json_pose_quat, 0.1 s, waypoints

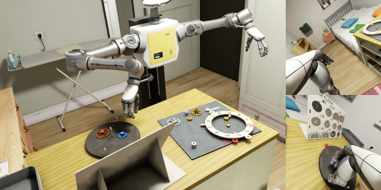R 496 -439 98, 0 0 -100, 56 -83 0, 30, tips 15 28 134, 26 74 135, 7 74 135, -11 43 71. L 520 416 211, 0 0 -100, -100 0 0, 104, tips 9 10 133, 25 -112 135, 7 -113 135, -11 -113 131. Base. Camera 1458 -836 762, -79 38 -48, 48 87 -11
{"right": {"position": [0.496, -0.439, 0.098], "rotation": [0.000, 0.956, 0.293, 0.001], "gripper": 0.030, "thumb": [0.015, 0.028, 0.134], "index": [0.026, 0.074, 0.135], "middle": [0.007, 0.074, 0.135], "ring": [-0.011, 0.043, 0.071]}, "left": {"position": [0.520, 0.416, 0.211], "rotation": [0.001, 0.707, -0.707, -0.001], "gripper": 0.104, "thumb": [0.009, 0.010, 0.133], "index": [0.025, -0.112, 0.135], "middle": [0.007, -0.113, 0.135], "ring": [-0.011, -0.113, 0.131]}, "base": [0.000, 0.000, 0.000]}

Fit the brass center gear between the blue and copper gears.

{"right": {"position": [0.518, -0.362, 0.098], "rotation": [0.000, 0.956, 0.293, 0.000], "gripper": 0.031, "thumb": [0.015, 0.027, 0.134], "index": [0.026, 0.074, 0.136]}, "left": {"rotation": [0.001, 0.707, -0.707, 0.000]}}
